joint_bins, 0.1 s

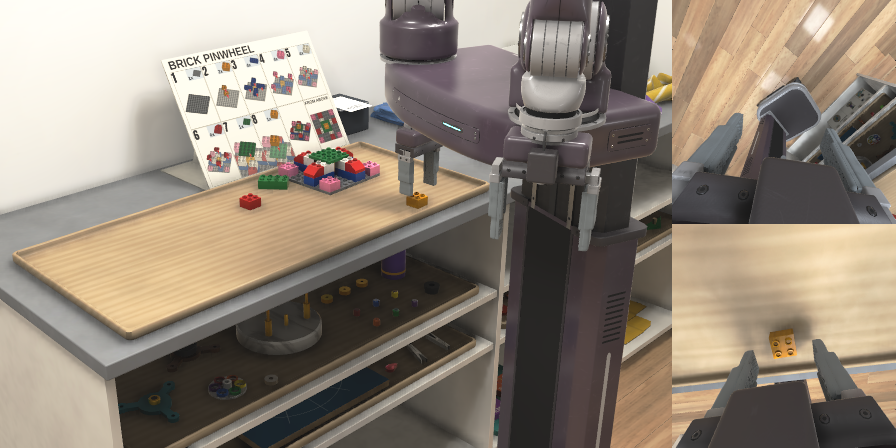R joints 122 23 81 82 0 -6 -54, -55 -373 53, 0 -1 -100, -93 -37 0, 67. L joints 49 5 19 146 1 9 -5, 187 337 280, 1 1 -100, 71 -71 0, 94. Torso joints 832. Base. Camera 837 1161 742, -38 -83 -40, -91 42 -1

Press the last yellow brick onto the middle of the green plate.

127 134 129 123 127 127 129 118 128 128 128 128 128 128 128 255 128 128 128 128
